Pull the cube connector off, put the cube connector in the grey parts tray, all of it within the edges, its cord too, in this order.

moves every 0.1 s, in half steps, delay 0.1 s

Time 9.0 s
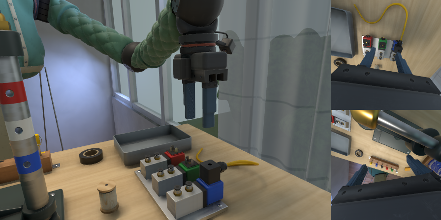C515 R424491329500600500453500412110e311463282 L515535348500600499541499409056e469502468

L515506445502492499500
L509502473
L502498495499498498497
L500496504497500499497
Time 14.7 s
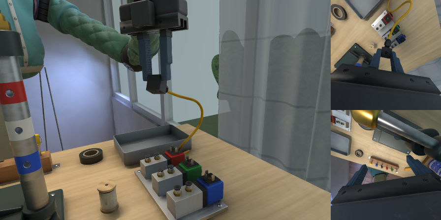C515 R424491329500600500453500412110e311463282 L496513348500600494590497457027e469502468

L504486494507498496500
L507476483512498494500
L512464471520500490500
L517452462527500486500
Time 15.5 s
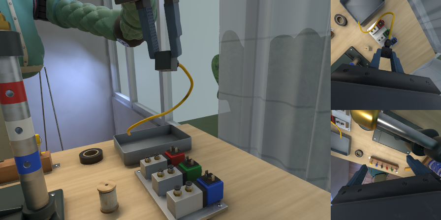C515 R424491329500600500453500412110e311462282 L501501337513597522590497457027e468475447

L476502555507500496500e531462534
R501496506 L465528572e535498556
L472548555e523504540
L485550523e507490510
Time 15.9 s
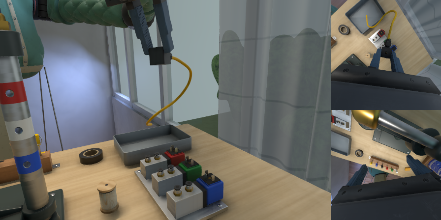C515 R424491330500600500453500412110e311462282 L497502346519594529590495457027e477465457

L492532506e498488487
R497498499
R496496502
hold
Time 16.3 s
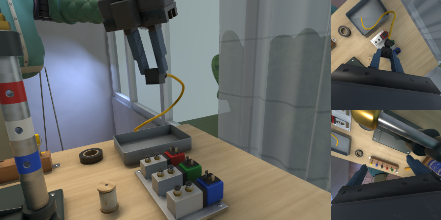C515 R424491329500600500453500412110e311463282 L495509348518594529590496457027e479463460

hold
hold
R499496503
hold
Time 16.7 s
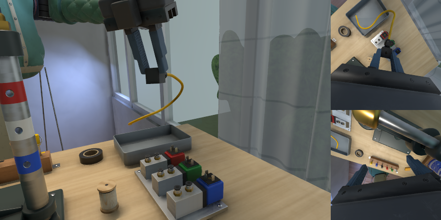C515 R424491330500600500453500412110e311463282 L495509349517594529590496457027e479463460

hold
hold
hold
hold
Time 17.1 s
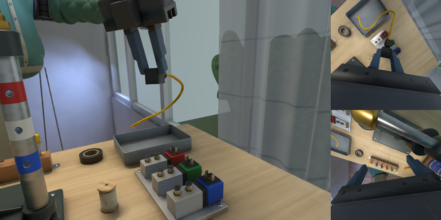C515 R424491329500600500453500412110e311462282 L495509349518594529590496457027e479463460

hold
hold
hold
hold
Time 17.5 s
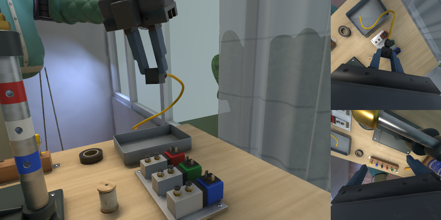C515 R424491329500600500453500412110e311462282 L495509349517594529590496457027e479463460

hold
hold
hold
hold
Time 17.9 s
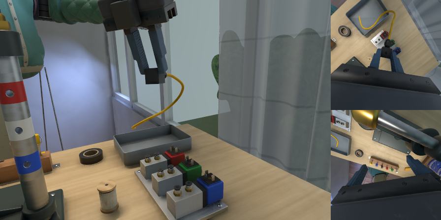C515 R424491329500600500453500412110e311462282 L495509349517594529590496457027e479463460

L494514519e500498496
L489532535e509496518
L488542547501498502500e510510529
L483542547500498504500e507526526
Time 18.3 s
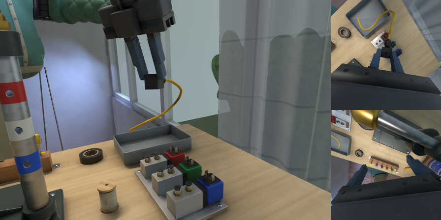C515 R424491329500600500453500412110e311462282 L494513352518594529590496457027e481462464

L481544546
L479544547500500504500
L479544547500504504500
L481544546501506502500
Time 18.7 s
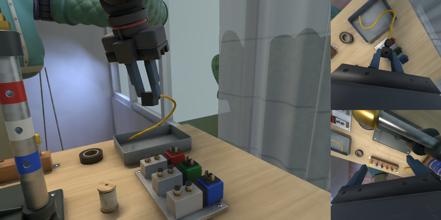C515 R424491329500600500453500412110e311462282 L490523362515594529591498458027e484468473

L479546547503508501500
L479544547503510501500
L478544545504514500500e501520520
L481544546506516499500e501514520
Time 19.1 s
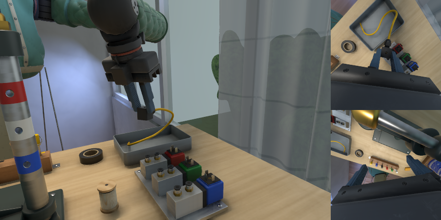C515 R424491329500600500453500412110e311463282 L486534372516594529588500452027e486475482

L480544544505518497500e500516518
L481546546507522496500
L480544544508526494500
L479542542510526493500
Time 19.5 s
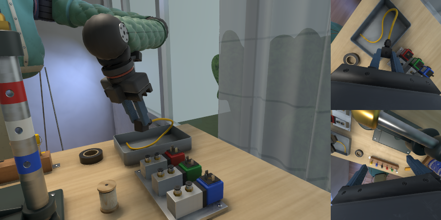C515 R424491329500600500453500412110e311462282 L482544381523592531580500440027e487478489

L489538531509522491500
L499536516511516490500
L505534504511514487500e492500466
L508534503512514485500
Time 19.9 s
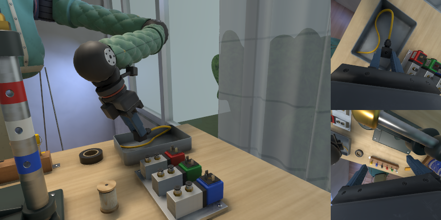C515 R424490330500600500453500412110e311462282 L480554387534588533569500427027e487479491

L510530502512514485500
L506530504512512485500
L505516504508508489500
L499502503
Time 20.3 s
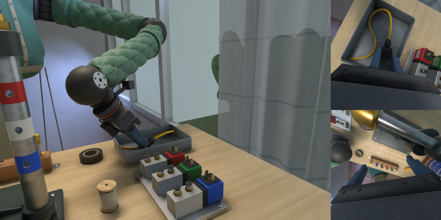C515 R424491329500600500453500412110e311463282 L482562387547580537561501421027e485479484

hold
hold
hold
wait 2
L498498501
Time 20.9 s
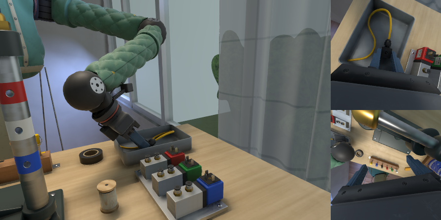C515 R424491329500600500453500412110e311462282 L482562387549579537560500420027e485479484

hold
hold
hold
L499496503500500500516
hold
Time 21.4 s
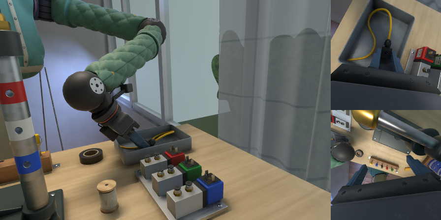C515 R424491329500600500453500412110e311462282 L481563387549579537560500420027e485479483

hold
hold
L499486503
L499464503
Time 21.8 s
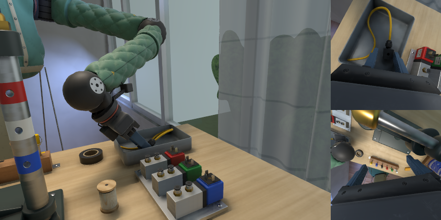C515 R424491329500600500453500412110e311462282 L481562387549579537560501420043e485479483

L499438503e507470496
L498416501e512452496
L499404498500500500516e515412481
L495400494e513392473
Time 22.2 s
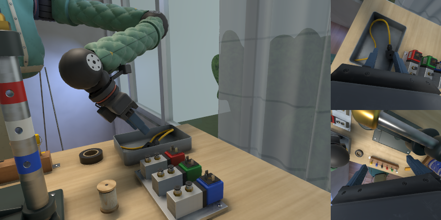C515 R424491329500600500453500412110e311462282 L481548387549579537560500420043e487472484

L494412492500500500527e506398472
L495430494e500416473
L495454496e496444475
L498480501e496478484
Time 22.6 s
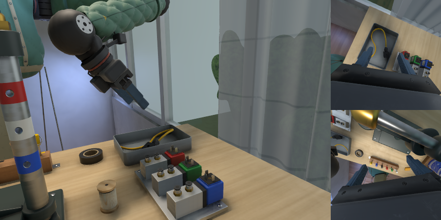C515 R424490329500600500453500412110e311462282 L480531385550579537560500420070e489449480

Le496502488
hold
hold
hold
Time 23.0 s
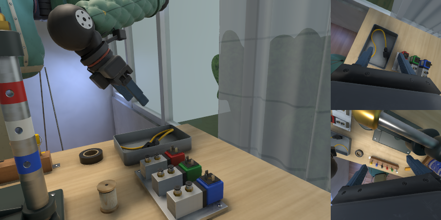C515 R424491329500600500453500412110e311462282 L481530385549579537560500420070e489446479

hold
hold
hold
hold
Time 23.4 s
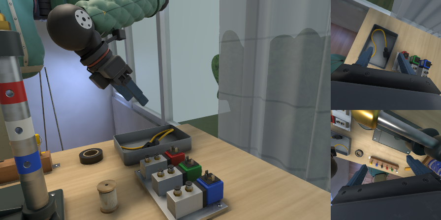C515 R424491329500600500453500412110e311462282 L480530385549579537560500420070e489446479

hold
hold
hold
hold
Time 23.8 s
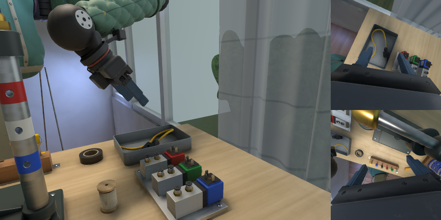C515 R424491329500600500453500412110e311462282 L481530385549579537560500420070e489446479

hold
hold
hold
hold
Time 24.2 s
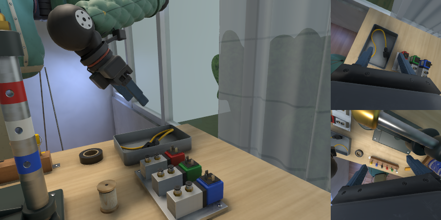C515 R424491329500600500453500412110e311462282 L481530385549579537560500420070e489446479

done
